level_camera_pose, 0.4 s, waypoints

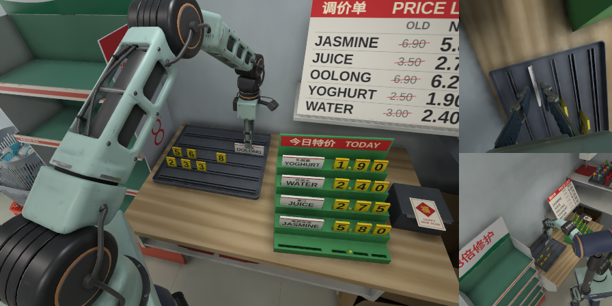R 41 576 687, 0 100 1, -24 1 -97, 26. Base. Camera 658, -4 68 73, 100 5 0
R510644422500600501476501403026 B500500500

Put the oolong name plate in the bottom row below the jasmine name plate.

R510650422500600501476501403026
